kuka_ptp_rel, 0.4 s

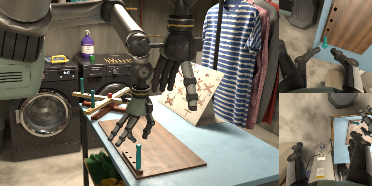R joints -14 133 25 125 -67 36 58, 415 -338 379, 0 0 -100, 0 100 0, 126, tips 0 -75 145, 23 74 147, 0 74 147, -23 74 147. L joints 99 -3 -111 96 -68 7 24, 431 -76 147, 0 1 -100, 96 27 0, 28, tips 0 23 145, 23 -103 129, 0 -22 147, -23 -103 129. Torso joints 799. Base. Camera 82 -922 580, 36 89 -29, 93 -37 2

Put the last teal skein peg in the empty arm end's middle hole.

R: PTP_REL {A1 0.07, A2 -0.10, A3 -0.12, A4 -0.02, A5 -0.04, A6 -0.03, A7 -0.14}
L: PTP_REL {A1 -0.36, A2 -0.83, A3 -0.15, A4 -0.81, A5 -0.10, A6 0.05, A7 0.12}
